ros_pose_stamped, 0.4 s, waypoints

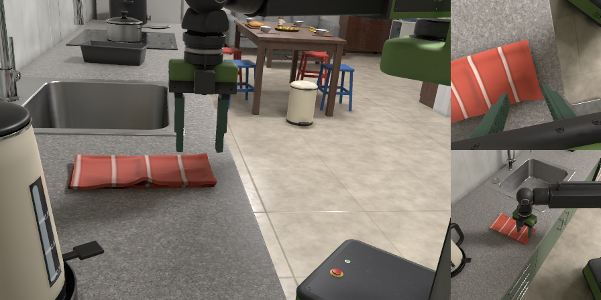R 209 856 980, 0 0 -100, -71 -71 0, 58. Camera -272 1434 1261, 55 -75 -36, -79 -61 6
pose: {position: {x: 0.2089, y: 0.8555, z: 0.9805}, orientation: {x: -0.924, y: 0.382, z: 0.001, w: 0.001}}
gripper: {position: 0.0579}

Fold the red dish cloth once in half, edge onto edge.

pose: {position: {x: 0.2098, y: 0.8554, z: 1.0285}, orientation: {x: -0.924, y: 0.382, z: 0.001, w: 0.001}}
